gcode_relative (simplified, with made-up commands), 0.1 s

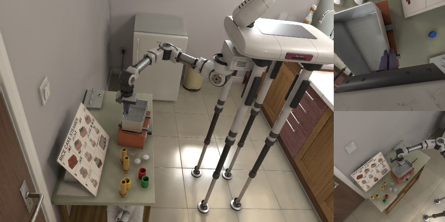R 765 111 170, -1 0 -100, 99 -17 -1, 3. Base. Camera 712 1255 1113, -12 -77 -62, -99 6 12

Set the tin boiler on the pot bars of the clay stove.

G91 G1 X-0.1 Y0.0 Z-1.1 A0.2 B-0.1 C0.0 S0.4
